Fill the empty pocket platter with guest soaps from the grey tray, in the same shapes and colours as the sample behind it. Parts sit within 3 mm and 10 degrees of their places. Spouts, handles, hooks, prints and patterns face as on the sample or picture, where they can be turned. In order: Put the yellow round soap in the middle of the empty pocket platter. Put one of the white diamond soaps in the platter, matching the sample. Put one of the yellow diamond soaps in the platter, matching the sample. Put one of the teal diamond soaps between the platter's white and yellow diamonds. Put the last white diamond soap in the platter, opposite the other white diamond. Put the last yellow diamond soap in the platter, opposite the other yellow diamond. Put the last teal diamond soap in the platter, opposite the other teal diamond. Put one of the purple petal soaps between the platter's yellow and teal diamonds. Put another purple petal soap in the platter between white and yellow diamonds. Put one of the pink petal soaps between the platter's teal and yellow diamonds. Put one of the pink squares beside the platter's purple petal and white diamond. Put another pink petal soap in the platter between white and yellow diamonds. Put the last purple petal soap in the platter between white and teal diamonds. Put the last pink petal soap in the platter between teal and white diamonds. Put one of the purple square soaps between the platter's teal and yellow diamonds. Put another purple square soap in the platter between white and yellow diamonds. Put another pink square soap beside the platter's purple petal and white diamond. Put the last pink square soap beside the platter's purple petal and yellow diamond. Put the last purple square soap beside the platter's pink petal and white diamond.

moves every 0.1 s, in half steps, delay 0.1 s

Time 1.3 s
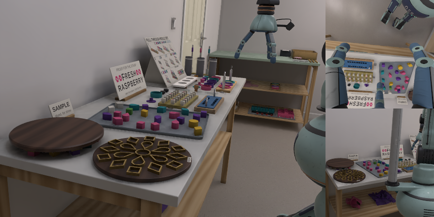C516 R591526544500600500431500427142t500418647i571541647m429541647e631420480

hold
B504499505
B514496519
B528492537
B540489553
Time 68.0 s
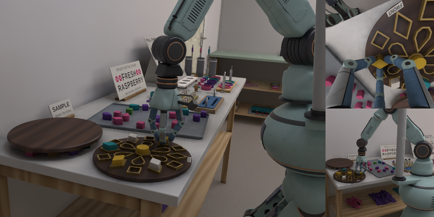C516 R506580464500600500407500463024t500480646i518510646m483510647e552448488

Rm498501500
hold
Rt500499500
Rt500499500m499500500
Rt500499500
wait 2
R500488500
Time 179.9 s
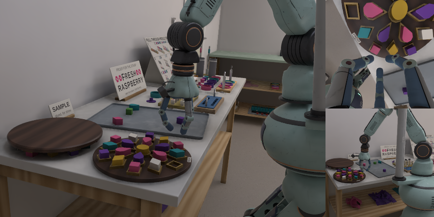C516 R516570464500600500460500592032t500476647i521512647m479512647e561439490

R508492592500496500500
R509496594500496500500
R507498596502496500500
R507498596502496500500
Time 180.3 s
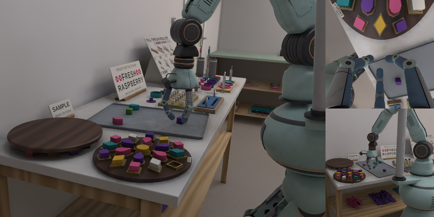C516 R517568481500600499458501591033t500475647i521512647m479513647e565435500

R509502596502496500500
R509504596500496500500
R507508595500496500500
R506512591502496500500
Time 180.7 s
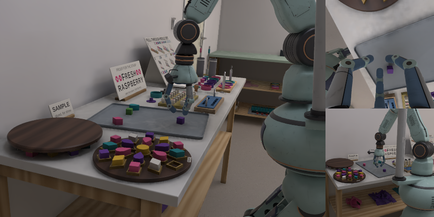C516 R519568502500600499455501589033t500475647i521512647m479513647e567434509

R507518576502496500500
R506524560i501500500
R503528544502496502500
R502528528
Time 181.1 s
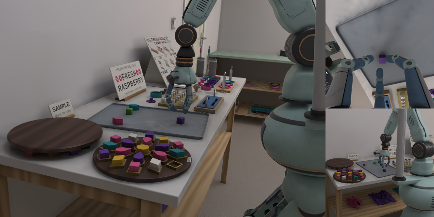C516 R520572519500600499453501588033t500475647i521512647m479513647e565436516

R500518512
hold
hold
hold
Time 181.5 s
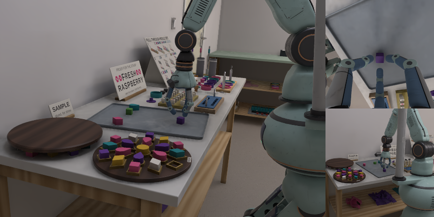C516 R520576523500600500451500587033t500475647i521512647m479513647e562438518

hold
R500512500
R500524502
R500528502
R500526500
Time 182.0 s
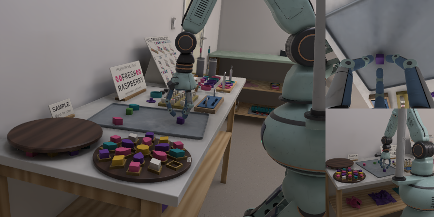C516 R520579523500600500451500587033t500475647i521512647m479513647e561439519

R500518500
R500510500
hold
hold
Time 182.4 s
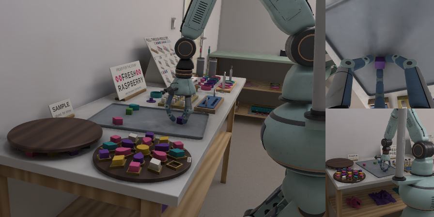C516 R520583523500600500451500587033t500475647i521512647m479513647e557442519

R500500500t500505500i495497500m505497500
hold
Rt500505500i495497500m505497500
Rt500505500i494497500m506497500
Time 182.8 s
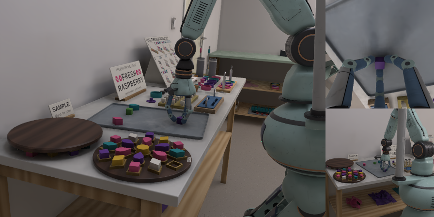C516 R520583523500600500451500587025t500479647i518510647m482511647e557442519

Rt500503499i496498498m504497498
Rt500506497i492496495m508495495
hold
hold
Ri493496497m507496497
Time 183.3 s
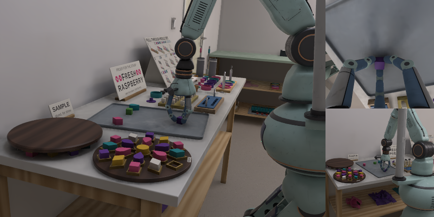C516 R520583523500600500451500587023t500480647i517509647m483510647e557442519

hold
hold
R500486500
R500472500
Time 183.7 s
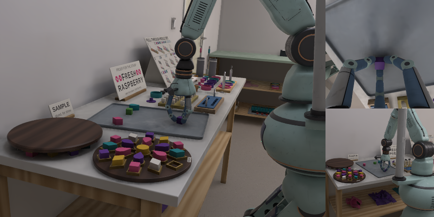C516 R520583523500600500451500587023t500480647i517509646m483510647e557442519

R499462496
R500460490
R496462472500502498500
R494468450
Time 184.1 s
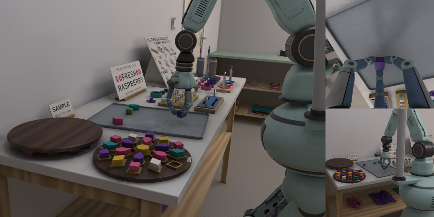C516 R520577523499600500451499587023t500480647i517509646m483510647e563437518

R492478428500504500500
R493484412
R491492402500502500500
R490494396498504500500
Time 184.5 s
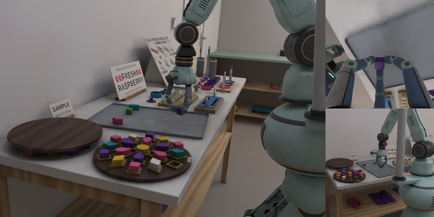C516 R519570508500600501453499588023t500480647i517509646m483510647e566435511

R490498398498504498500
R492500398
R490502398498502500500
R490502398498504500500
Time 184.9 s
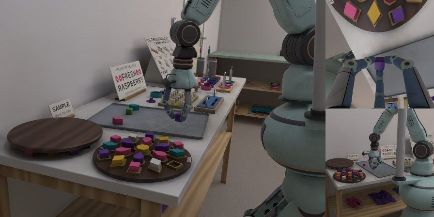C516 R517569485500600501455500589023t500480647i517509646m483510647e564436501

R490500396
R490500396500502500500
R490502398500504500500
R492504398498504500500
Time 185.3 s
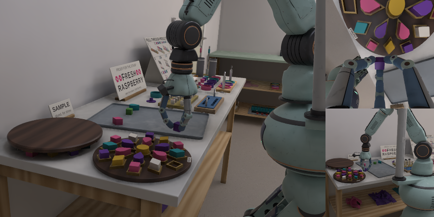C516 R515569462500600501457499590023t500480647i517509646m483510647e561439490

R491506402
R491506406498502500500
R491510416498504500500
R493512432
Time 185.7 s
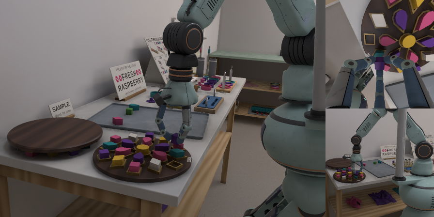C516 R513570441500600501459500591023t500480647i517509646m483510647e559445478

R495516454500502500500
R498516472500502500500
R500508488
R499502496
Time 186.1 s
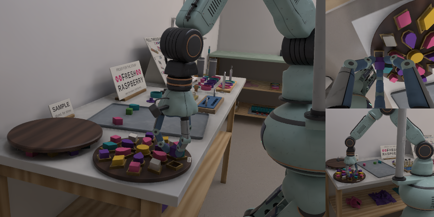C516 R512573430500600501461499592023t500480647i517509646m483510647e557450471

R500500500498500500500i494495497m507497497
hold
hold
R500508500500502500500
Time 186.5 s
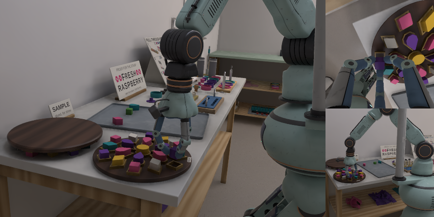C516 R512574429500600500461500592023t500480647i517509646m484510647e557450471

R498516500500504500500
R498520500
R500520500500502500500
R500516502
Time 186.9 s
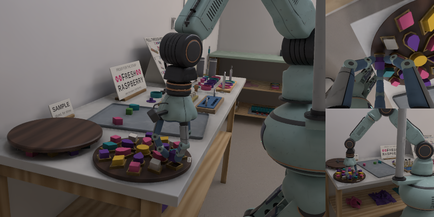C516 R512577429500600500463500593023t500480647i517509646m484510647e555451470

R500512500
R500508500
Rt500504498i495497498m505496498
R500502500t500501499i498499499m502499499
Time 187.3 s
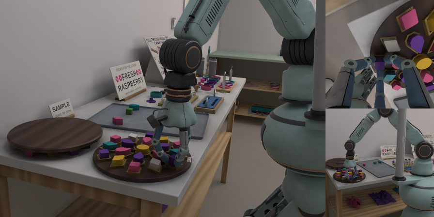C516 R512579429500600500463500593023t500480647i517509646m484510647e554453470

Rt500499500i501501500m499501500
Rt500497500i503502500m497502500
hold
hold
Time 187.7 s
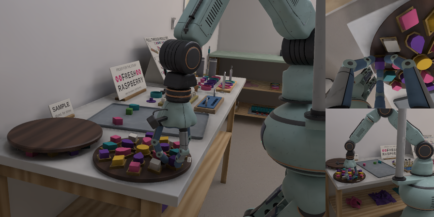C516 R512580429500600500463500593025t500479647i519510647m483511647e554453469

hold
Rm499500500
hold
Ri500501500
hold
R500498500
R500488500
R500478500
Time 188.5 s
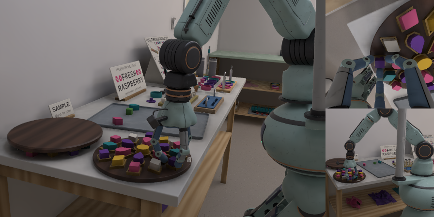C516 R512579429500600500463500593030t500477646i520512647m480512647e554453469

R500468500
R500460500t500494500i505503500m495503500
R499456504t500484500i513508500m486508500
R498450511m487507500
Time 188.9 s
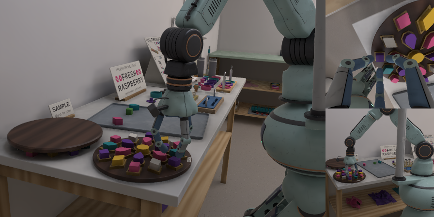C516 R512572429500600500464500593036t500473647i523513647m478513647e557449471

R496438521i509505500
R494426530
R491424547
R490426561
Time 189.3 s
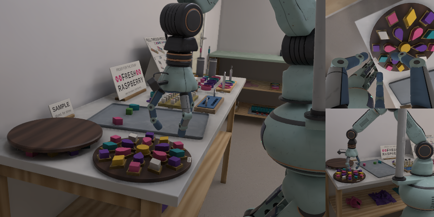C516 R511560433500600500464500593061t500461646i533519647m467519647e562442477

R489442569
R489458567
R489472559
R491484547
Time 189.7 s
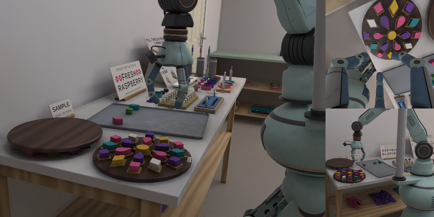C516 R509547448500600499464501593062t500461646i534520647m466519647e568435488

R495494525
hold
hold
hold
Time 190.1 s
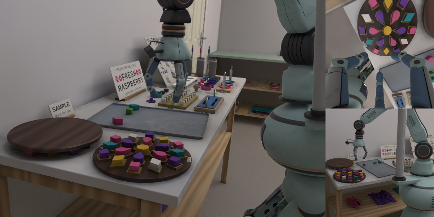C516 R508545454500600500463500593062t500461646i534520647m466519647e569434491

hold
hold
hold
hold
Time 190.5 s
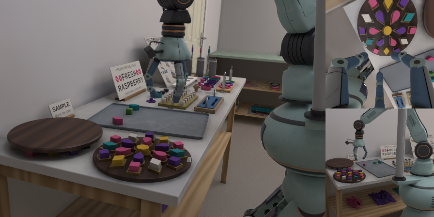C516 R508545454500600500463500593062t500461646i534520647m466519647e569434491

hold
hold
hold
hold
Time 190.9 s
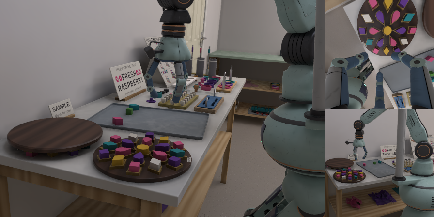C516 R508545454500600500463500593062t500461646i534520647m466519647e569434491

done
